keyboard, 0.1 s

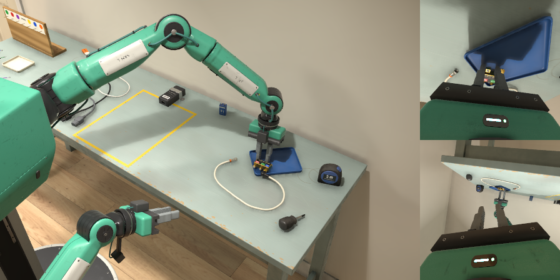R -113 885 754, 75 39 54, -66 36 66, 26. L 166 1012 1103, -8 98 -18, 88 -2 -48, 22. Camera 1836, -1 65 76, 100 1 0

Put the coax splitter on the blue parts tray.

L> a2 r10 e1
